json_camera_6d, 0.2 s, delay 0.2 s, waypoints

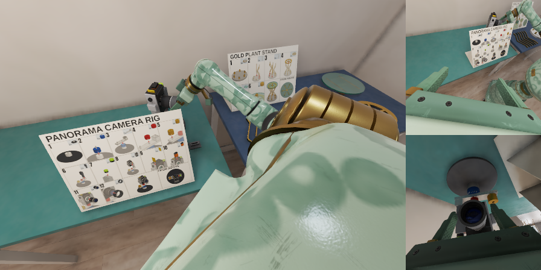R -113 -138 677, -60 35 72, -23 78 -58, 76. L -540 189 116, 23 -15 96, 94 27 -19, 110. Base. Head -54 50. Camera 620, 0 -64 -77
{"right": {"position": [-0.113, -0.138, 0.677], "rotation": [0.762, 0.515, 0.392, -0.231, 0.782, -0.578], "gripper": 0.076}, "left": {"position": [-0.540, 0.189, 0.116], "rotation": [0.229, -0.953, -0.200, 0.945, 0.267, -0.190], "gripper": 0.110}, "base": [0.000, 0.000, 0.000], "head": [-0.948, 0.881]}

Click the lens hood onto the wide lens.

{"right": {"position": [-0.084, -0.141, 0.662], "rotation": [0.772, 0.505, 0.386, -0.225, 0.785, -0.577], "gripper": 0.076}, "left": {"position": [-0.540, 0.189, 0.115], "rotation": [0.231, -0.952, -0.201, 0.945, 0.269, -0.187], "gripper": 0.110}, "base": [0.000, 0.000, 0.000], "head": [-0.948, 0.881]}
